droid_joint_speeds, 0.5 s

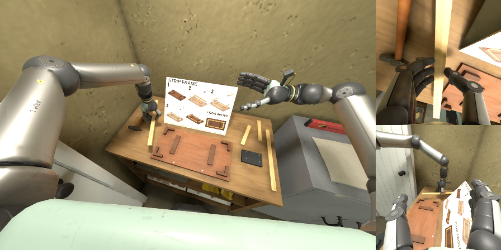R joints 39 55 -21 96 -62 46 129, 549 -177 376, 8 99 -7, 98 -6 17, 126, tips 0 -75 145, 23 74 147, 0 74 147, -23 74 147. L joints 98 27 -125 69 -65 17 -130, 632 268 84, -2 2 -100, 11 -99 -3, 17, tips 0 20 144, 23 -16 146, 0 -15 146, -23 -14 146. Torso joints 780. Base. Head 5 52. Camera 131 5 680, 62 5 -79, 8 -100 0

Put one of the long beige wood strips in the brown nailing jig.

[0.00, 0.00, 0.00, 0.00, 0.00, 0.00, 0.00, 0.00, 0.000, 0.000, 0.000, 0.000, 0.000, 0.000, 0.000, 0.000, 0.000, 0.000, 0.000, 0.000, 0.03, 0.01, 0.27, 0.46, -0.29, -0.22, 1.10, 0.98, 0.000, 0.000, 0.000, 0.000, 0.000, 0.000, 0.000, 0.000, 0.000, 0.000, 0.000, 0.000, 0.000, 0.000, 0.000, 0.000, 0.00, 0.00]
